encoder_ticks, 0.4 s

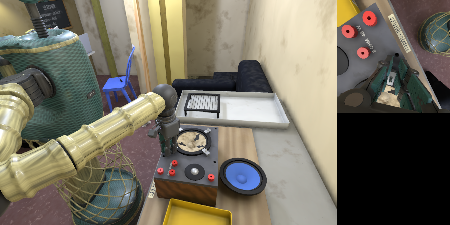R joints 93 49 87 117 -88 -89 -162, 649 -165 1020, -1 -1 -100, -76 65 0, 15. Torso joints 701. Base. Camera 854 -664 1551, -30 78 -56, 95 31 -8
3106,2610,3035,3382,1042,1037,208,15,701,0,0,2048

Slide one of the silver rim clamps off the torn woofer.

3129,2615,3039,3385,1065,1025,206,0,701,0,0,2048
